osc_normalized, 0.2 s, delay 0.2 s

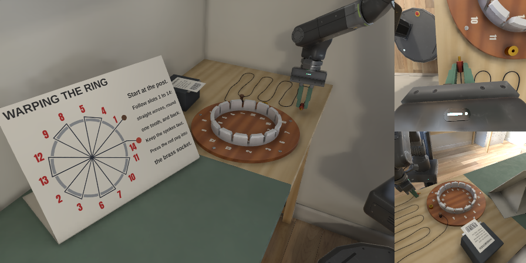R 502 51 33, -16 23 -96, 83 56 0, 15. Camera -130 921 598, 68 -47 -56, -56 -83 1

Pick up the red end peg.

[0.064, 0.043, 0.003, 0.000, 0.002, -0.056, 1.00]
